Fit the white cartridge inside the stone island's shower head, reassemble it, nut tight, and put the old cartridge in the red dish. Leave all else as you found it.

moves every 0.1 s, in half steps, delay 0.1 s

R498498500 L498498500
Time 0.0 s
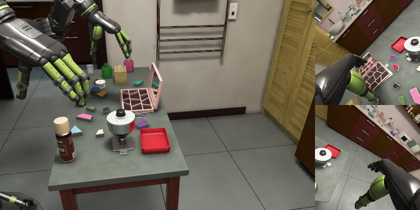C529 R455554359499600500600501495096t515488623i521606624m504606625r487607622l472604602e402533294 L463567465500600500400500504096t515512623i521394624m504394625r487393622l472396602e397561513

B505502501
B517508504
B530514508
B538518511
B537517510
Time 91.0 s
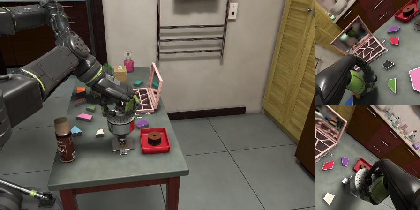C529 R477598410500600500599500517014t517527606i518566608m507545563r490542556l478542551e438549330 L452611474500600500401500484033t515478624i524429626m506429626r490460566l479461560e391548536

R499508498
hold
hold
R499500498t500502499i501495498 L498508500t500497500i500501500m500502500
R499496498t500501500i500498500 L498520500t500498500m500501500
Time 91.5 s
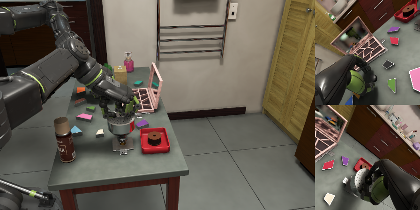C529 R477598410500600500599500517014t517527606i518566607m507545563r490542556l478542551e437550330 L452612474500600500401500484033t515477625i524429626m506430626r490460566l479461560e391548536

R499494498t500499500i500501500 L498522500i500501500
R499492498t500496501i500503500 L498518500
R499480498t499495500i499505500 L498514500
R497464497t499493500i499506500m500499505r500500503l501498502 L499510498
R494448488500502500500t499496499m500500506r500499504l500499502 L499504498
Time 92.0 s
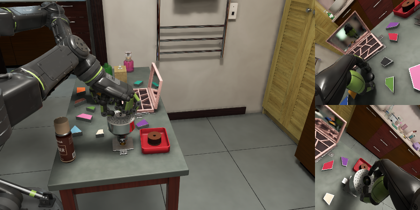C529 R477594410500600500599500517022t516521607i517572608m507545564r490542557l478541551e438547329 L452617475500600500401500484030t515476625i524430625m506431625r490460566l479461560e391550536

R494440472502504500500t500499500m500500506r500498507l501498506
R491456440502508500500m500499505l500499504
R486478412500510500500m500499504r500499505
R482490399500510500500m500499504r500500502l500500502 Lm500499500
R482492399500510500500r500500502 Lt501500500
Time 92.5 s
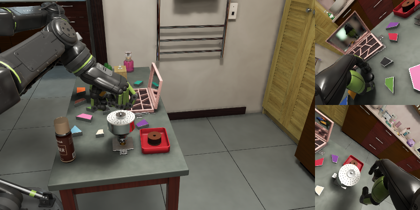C529 R474585393500600500600500510024t516520607i516574608m507544573r490540565l478539557e432543315 L452617475500600500401500484030t514476624i524430625m506431625r490460566l479461560e391550536

R482492401500512500500
R482490401500512500500l500500502
R482490399500512500500 Lt501501500
R483492397500512502500l501500501
R482492399500512502500
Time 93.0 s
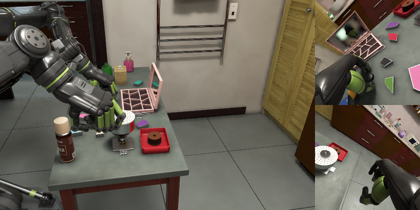C529 R470583366500600501600500498024t516520607i516574608m507543574r490540566l478539560e416543294 L452617474500600500401500484030t515476624i524430625m506430625r490460566l479461560e391550536

R484492402498510500500 Li500501500
R485492408498510500500
R487494417500510500500
R488496438500508502500
R491496459
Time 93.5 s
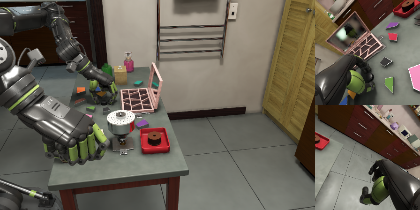C529 R466582343500600500599500489024t516520607i516574608m507543574r490540566l479539560e398543282 L452617474500600500401500484031t515476624i524431625m506430625r490460566l479461560e391550536

R496496481500502500500
hold
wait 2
Lt500499500m500501500
R502500500
R501500502
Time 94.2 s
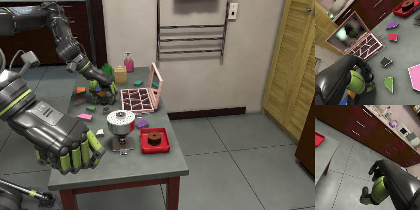C529 R465582340500600500599500489024t516520607i516574608m507543574r490540566l479539560e396543281 L452617474500600500401500484030t515476624i524431625m506430625r490460566l479461560e391550536

hold
Lt499500500i501500499
Lm500499500
hold
Lt500495500i500503501m500505500
L500498502m500505500
Lt500495500i499504500m500505500
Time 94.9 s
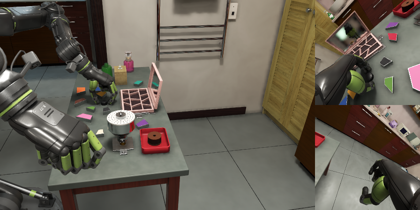C529 R466582340500600500599500489024t516520607i516574608m507543574r490540566l479539560e396543281 L452617474500600500401500484027t515474625i524432625m506433625r490460566l479461560e391550536

Lt500495500i499506500m500505500
Lt500496500m500505500
Lt500501500i500505500m500499500
Lt500495499i500502499m500502499
Lt501489497i499503499m500504498r500500498l500499498
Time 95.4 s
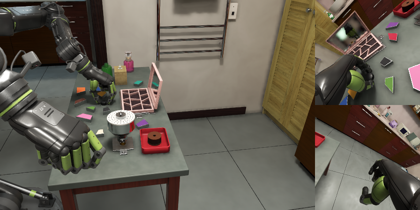C529 R466582341500600500599500489024t516520607i516574608m507543574r490540566l479539560e397543281 L452617475500600500401500484020t515472625i524438626m506436626r490460566l479461560e391550536

Lt501485496i499504498m500506498r500500497l501500497
Lt501489497m500505498r500500497l501500497
Lr500500497l501500497
Lr500500497
Lr500500497l500500498
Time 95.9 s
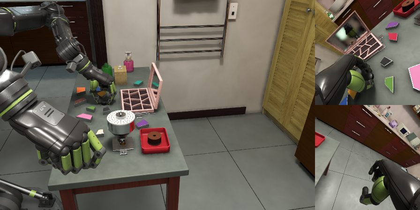C529 R466582341500600500599500489024t516520607i516574608m507543574r490540566l479539560e397543281 L452617475500600500401500484017t515469624i524437625m506437625r490460563l479461556e391550536

Lt501489497i499506499r500500497l500500498
Ll500500498
Lm500506498r500499497l500499498
L500496500t501488497i499506498
L500482502l500499499
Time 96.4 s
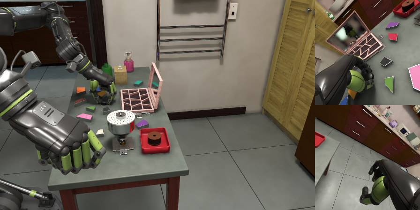C529 R466582341500600500599500489024t516520607i516574608m507543574r490540566l479539560e397543281 L452617475500600500401500484017t515469624i524437626m507437625r491460558l479460553e391550536

L500460502r499499499l500499499
L500436500t501487496m499506498
L500418498r499499499l500499499
L501412496i499506498r500499499
L505412489500498500500t501487496i499507498r500498499
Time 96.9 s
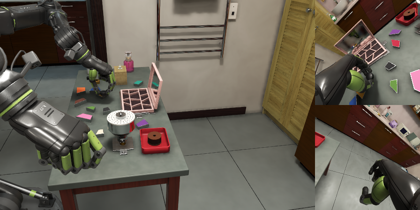C529 R466582341500600500599500489024t516520607i516574608m507543574r490540566l479539560e397543281 L452602475500600500401500484017t515469624i524437625m506438625r490458556l478458551e389545537

L513420470500494500500t501486496m500507497
L521434447502490500500e581466461
L530458423502484500500e611464440
L538478406500478500500
L540494398500476500500
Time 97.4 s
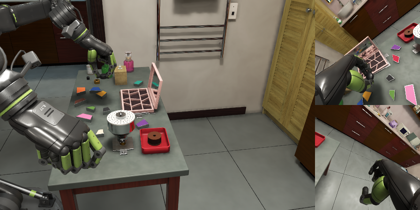C529 R466582341500600500599500488024t516520607i516574608m507543574r490540566l479539560e397543281 L458585461500600500403500475016t515469624i524437625m506438625r490457556l478458551e411538525

L541498397500478500500
L539500396500480500500
L538500398500480500500e576488384
Re500494498 L538498400500480498500e561474381
L538498400500480498500e548470382
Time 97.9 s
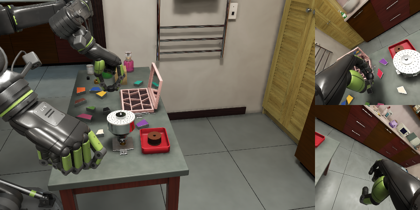C529 R466582340500600500599500489024t516520607i516574608m507543574r490540566l479539560e397544281 L468585436499600500410499457016t515469624i524437625m506438625r490457556l478458551e432536500

L535498403500480498500e534462383
L533502413498482500500e523476394
L522506441498486500500e513496425
L511514470
L502512490500498498500
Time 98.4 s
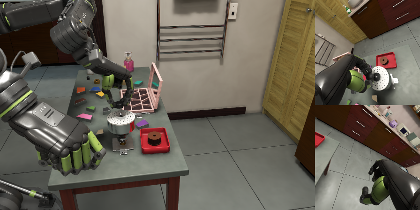C529 R466582340500600501599500488024t516520607i516574608m507543574r490540566l479539560e396542281 L477586411499600500419500442016t515469624i524437625m506438625r490457556l478458551e441530471

hold
hold
L500496502498500500500
L500498502
L500502502
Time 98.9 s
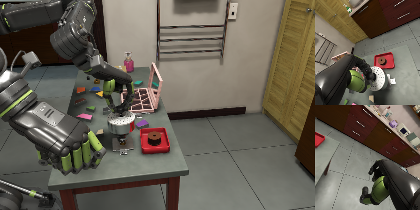C529 R466582340500600500599500489024t516520607i516574608m507543574r490540566l479539560e396542281 L478587411500600500419500441016t515469624i524437625m506438625r490457556l478458551e441531470

L500506502
L500508502
L498508501
L498508501
L498508501
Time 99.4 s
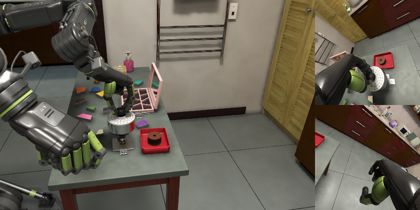C529 R466582340500600500599500489024t516520607i516574608m507543574r490540566l479539560e396542281 L478589411500600500419500441016t515469624i524437625m506438625r490457556l478458551e441532470

hold
hold
L500504500500522500500t501485496i498508498
L500504500500548502500t501484495i498508497
L498504501500574502500e487494563
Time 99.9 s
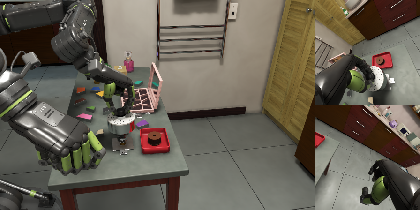C529 R466582340500600500599500489024t516520607i516574608m507543574r490540566l479539560e396542281 L478590411500600500411500455016t515469624i523438625m506438625r490457556l478458551e441532474

L498504501498594500500
L498504501498604500500
L498504501500606500500e475516580
L498504501500602500500
L496504501498594501500e478504548
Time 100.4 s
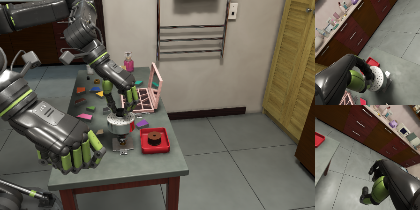C529 R466582340500600500599500489024t516520607i516574608m507543574r490540566l479539560e396543281 L478590411500600501406500534016t515469624i523438625m506438625r490457556l478458551e436533491

L498504501498586501500
L498504500498580500500
L498504500498576500500
L498504500498568500500
L498502500498560500500
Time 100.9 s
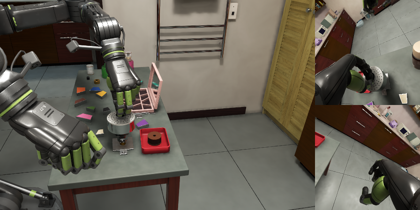C529 R466582340500600500599500489024t516520607i516574608m507543574r490540566l479539560e396543281 L478590411500600500459500591016t515469624i523438624m506438624r490457556l478458551e433538499

L498498500498540500500
L498494500
hold
L496494499
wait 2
L500496498t501489497i500504499m500504499
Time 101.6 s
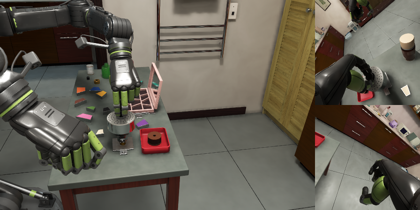C529 R466582340500600500599500489024t516520607i516574608m507543574r490540566l479539560e396543281 L478590411500600500476500597016t515469624i523438625m506438625r490457556l478458551e434541498

L503498497500498500500t500498500i500501500m500501500
L501498494500490500500t500502500i500498500m500498500e501486496
L503498495500480500500t500503500i500496500m500495500
L507498497500474500500t500506499i500491500m500491500r500501501l500501501
L515498499500474500500t500505499m500492500r500501502
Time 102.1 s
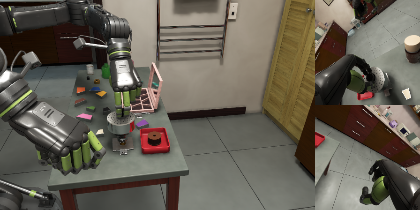C529 R466582340500600500599500488024t516520607i516574608m507543574r490540566l479539560e396543281 L479590410500600500466500594025t516475625i523435625m506435625r490457556l478458551e434539497

L521500497500474500500t499504499r500502506l501502505
L525500491500474500500r500501504l500501504
L524498485500474498500r500501507
L521496478500474498500i500499501l501501503
L509496471498474500500t500496500r500501503
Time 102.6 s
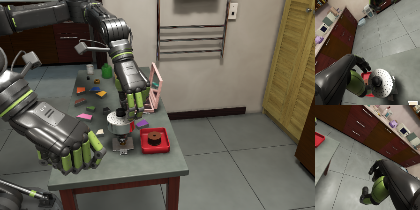C529 R466582340500600500599500489024t516520607i516574608m507543574r490540566l479539560e396543281 L486590407500600500442500582040t513484624i523428625m506428625r490460565l478461556e436535493

L494498472498472500500t502494500r500500501l501501503
L478498480500472500500t505494500r500500501
L467498492500474500500t508496501e500476492
L463498508500474500500t510501501e495478505
L471500526500472500500t507506502e490482518
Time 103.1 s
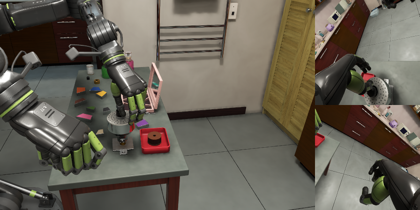C529 R466582340500600501599500489024t516520607i516574608m507543574r490540566l479539560e396542281 L482589403500600499424501565028t516471623i523428626m506428625r490460566l479462559e436530490

L489504540502472500500t503508502
L504502544502474500500t499507501
L520502538502474500500t495506500
L532500528500474500500t492504500
L539500509500474500500t491498500
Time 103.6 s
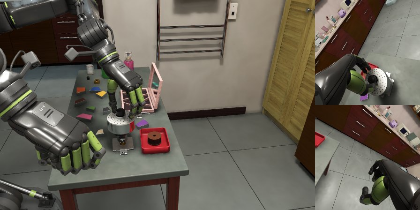C529 R466582340500600500599500489024t516520607i516574608m507543574r490540566l479539560e396543281 L484590412500600500410500544043t520487625i523428626m506428625r490460566l479462559e434529493

L537500492500474500500t493493499
L520498476500474500500t496491499
L503498470500474498500t500491499
L484496472500474498500t504493500
L470498481500474500500t507497500e506484466
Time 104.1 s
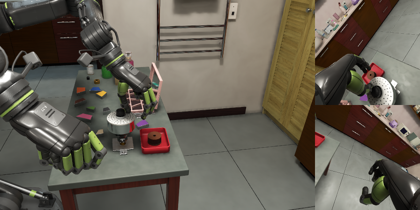C529 R466582340500600500599500489024t516520607i516574608m507543574r490540566l479539560e396543281 L488590407501600500402501521030t509473623i523428626m506428625r490460566l479462559e438528484

L459500499500474500500t507503501e502486482
L459502517502472500500t505507502e499490498
L471502536501472502500t501510502e496494509
L487502546501474502500t498510502
L507502549502474500500t494508501
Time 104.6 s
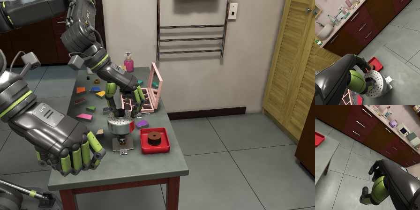C529 R466582340500600500599500488024t516520607i516574608m507543574r490540566l479539560e396543281 L481590411500600499400500496036t522480625i523428626m506428625r490460566l479462559e437526484

L523502542500474500500t492503500
L535500525500474500500t492497499
L538500503502474500500t495494499
L527498482502474500500t498495499
L511498470500474500500t501496500
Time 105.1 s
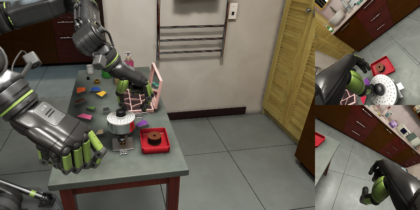C529 R466582341500600500599500489024t516520607i516574608m507543574r490540566l479539560e397543281 L489591416500600500403500474038t510481624i523428626m506428625r490460566l479462559e438527482

L491498467500474500500t504498500
L472500471500474500500e505492452
L458500486500484500500t504503501e501490478
L452498503t501505501
L462498512
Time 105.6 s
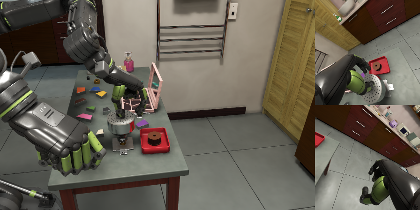C529 R466582340500600501599500488024t516520607i516574608m507543574r490540566l479539560e396542281 L483590409500600500410500456033t518476624i523428626m506428625r490460566l479462559e440526471

L475500511t497504500
L484498507
L489498504t499495500i500506500m500504501
L493498503500508500500m500504500
L498498501500516500500t500495500i500507500m500505500
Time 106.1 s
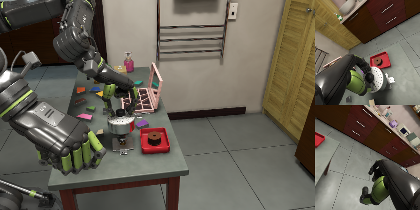C529 R466582340500600500599500489024t516520607i516574608m507543574r490540566l479539560e396543281 L479591411500600500409500458029t515476624i524432626m506431625r490460566l479462559e439526474

L500496502500518500500t500495500i500507500m500505500
L498498501500518500500t500496500i500507500m500505500
L498498501t500501500i500507500m500505500
Lt500501500i500502499m500505500
Lm500505500
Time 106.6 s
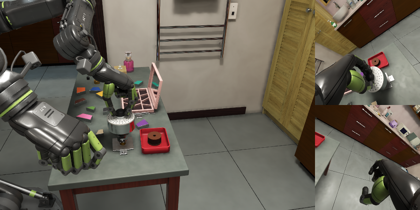C529 R466582340500600500599500489024t516520607i516574608m507543574r490540566l479539560e396543281 L479590411500600500405500469020t515474625i524439626m506439626r490460566l479462559e439526476

Lm500503500
L498498501500506500500t500489497i499508498m500504497r500500499l500499499
L498498501498526500500t501479494i498513497m500508496r500500497l500499498
L498498501498546500500t502471489i497517494m500513493l501500497e490500543
L498498501500556500500t502479494i498512496m500510496r500500497l501500497
